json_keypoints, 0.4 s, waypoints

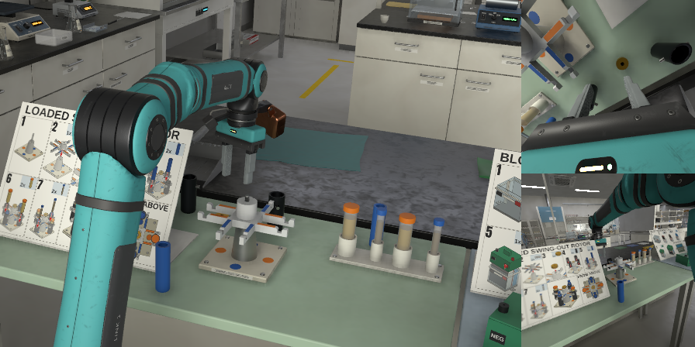R 742 -253 935, -4 3 -100, 67 74 -1, 56. Camera -808 -219 1570, 92 -5 -38, -3 -100 6
{"arm": {"points": [746.7, -256.0, 1055.0, 716.5, -280.5, 935.3, 767.6, -224.7, 934.9]}}

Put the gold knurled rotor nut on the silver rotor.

{"arm": {"points": [794.4, -245.2, 964.6, 746.0, -253.1, 848.7, 796.9, -197.1, 848.4]}}
